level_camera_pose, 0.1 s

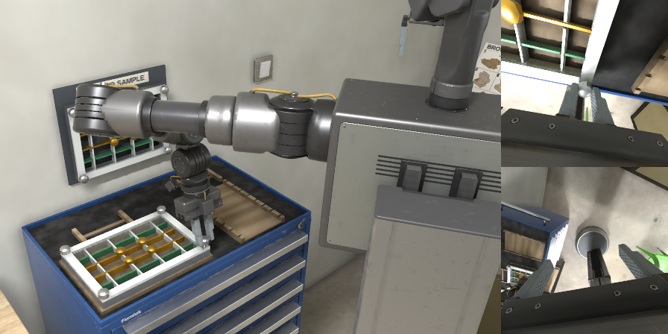R 436 353 1213, 0 100 0, 96 0 -26, 110. L -96 789 1042, 15 97 -17, 75 0 66, 23. Base. Camera 850, 1 49 87, 100 -3 0
R609588553500600500596500474110 L476697511515597483575500566023 B500500500

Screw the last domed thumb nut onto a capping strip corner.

L476699511515597483575500566000
